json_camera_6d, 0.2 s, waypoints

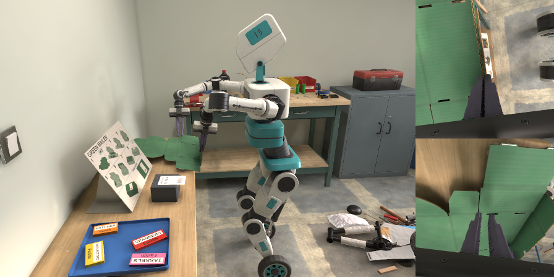R -176 -27 1851, 4 99 -16, 100 -4 2, 14. L -35 62 1675, -15 86 48, 99 12 10, 2. Base. Camera 698, -3 -93 -36
{"right": {"position": [-0.176, -0.027, 1.851], "rotation": [-0.015, 0.156, 0.988, 0.999, -0.036, 0.021], "gripper": 0.014}, "left": {"position": [-0.035, 0.062, 1.675], "rotation": [-0.031, -0.490, 0.871, 0.988, 0.118, 0.102], "gripper": 0.002}, "base": [0.000, 0.000, 0.000]}

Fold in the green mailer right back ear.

{"right": {"position": [-0.202, -0.040, 1.895], "rotation": [-0.014, 0.200, 0.980, 0.999, -0.038, 0.022], "gripper": 0.000}, "left": {"position": [-0.030, 0.071, 1.678], "rotation": [-0.016, -0.487, 0.873, 0.969, 0.209, 0.135], "gripper": 0.000}, "base": [0.000, 0.000, 0.000]}
